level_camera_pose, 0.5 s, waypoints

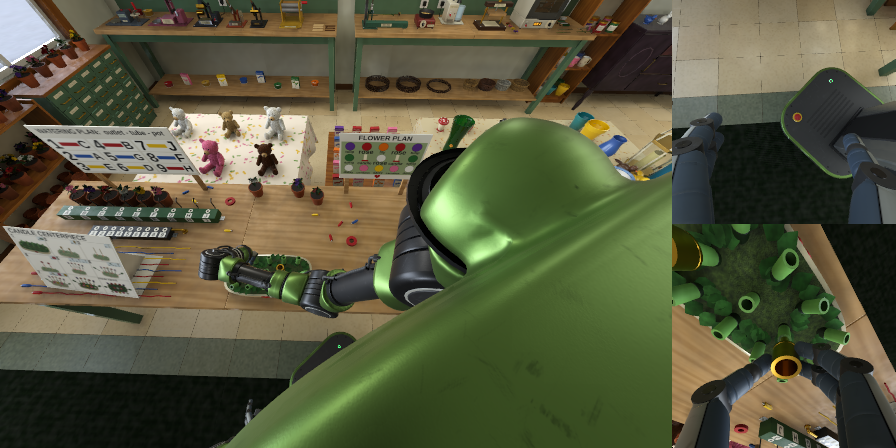R -352 843 329, -15 98 10, -60 -1 -80, 21, tips 0 -19 144, 12 20 146, -12 18 146. L -260 1106 -151, 6 89 45, 98 3 -17, 126, tips 0 75 145, 12 -74 147, -12 -74 147. Base. Head -42 57. Camera 1811, 0 85 53, 100 0 0
R412711332485598510440499420021t500500500i500500500m500500500 L435777212506589545598503483126t500500500i500500500m500500500 B500500500 E500500

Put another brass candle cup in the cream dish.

R412714332484598510440499420006t500513495i500488496m500489496
